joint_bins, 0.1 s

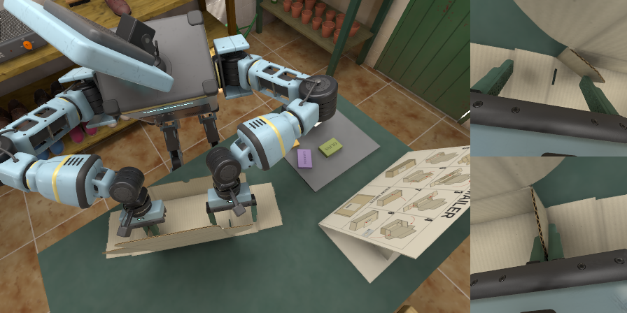R joints 148 29 -113 112 -101 69 -93, 552 -111 18, 45 -1 -90, -2 -100 0, 2. L joints 142 35 -100 109 -100 77 -108, 567 132 48, 42 -2 -91, -5 -100 0, 106. Torso joints 295. Base. Camera 748 141 734, -49 5 -87, 21 98 -7

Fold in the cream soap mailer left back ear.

128 128 128 128 128 128 128 0 131 137 126 142 127 129 132 209 128 128 128 128
